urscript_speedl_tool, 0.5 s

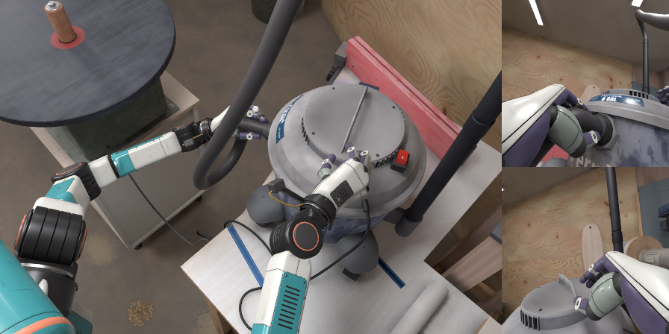R 177 689 457, 12 49 86, 84 -52 17, 25, tips 15 28 122, 21 67 123, 4 68 123, -13 67 120, -28 71 108. L 20 871 668, 90 2 -43, -31 71 -63, 28, tips 18 -22 122, 22 -67 123, 0 -61 125, -12 -49 120, -28 -51 106. Camera 1122, 0 85 53, 100 0 0

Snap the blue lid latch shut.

speedl(in_tool([-0.134, -0.176, -0.072, 0.18, 0.31, 0.14]), a=5) # right
rq_move(186) # right
set_thumb([0.000, 0.000, 0.000]) # right
set_index([0.000, 0.000, 0.000]) # right
set_middle([0.000, 0.000, 0.000]) # right
set_ring([0.000, 0.000, 0.000]) # right
set_little([0.000, 0.000, 0.000]) # right
speedl(in_tool([0.001, 0.001, -0.002, 0.00, 0.00, 0.00]), a=5) # left
rq_move(221) # left
set_thumb([0.000, 0.000, 0.000]) # left
set_index([0.000, 0.000, 0.000]) # left
set_middle([0.000, 0.000, 0.000]) # left
set_ring([0.000, 0.000, 0.000]) # left
set_little([0.000, 0.000, 0.000]) # left
